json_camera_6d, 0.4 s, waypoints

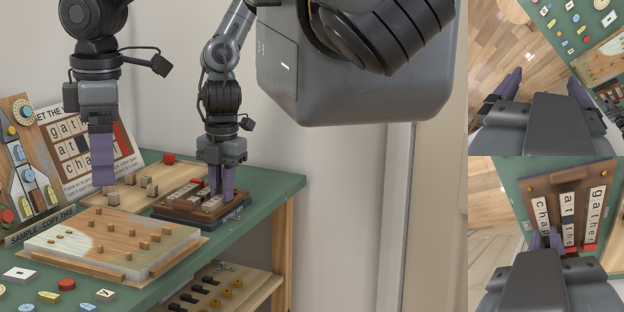R -25 78 1532, 0 95 31, -89 -14 44, 19. L -180 12 1008, 0 95 31, -19 -30 94, 94. Base. Camera 587, 0 -95 -31
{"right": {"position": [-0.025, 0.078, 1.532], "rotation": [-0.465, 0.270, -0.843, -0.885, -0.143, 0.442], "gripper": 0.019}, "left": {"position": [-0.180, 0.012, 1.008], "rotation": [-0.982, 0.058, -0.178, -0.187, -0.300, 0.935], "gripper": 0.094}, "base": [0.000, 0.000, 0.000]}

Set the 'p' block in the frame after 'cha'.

{"right": {"position": [-0.025, 0.079, 1.532], "rotation": [-0.465, 0.270, -0.843, -0.885, -0.143, 0.443], "gripper": 0.030}, "left": {"position": [-0.180, 0.012, 1.008], "rotation": [-0.982, 0.058, -0.178, -0.187, -0.300, 0.935], "gripper": 0.094}, "base": [0.000, 0.000, 0.000]}
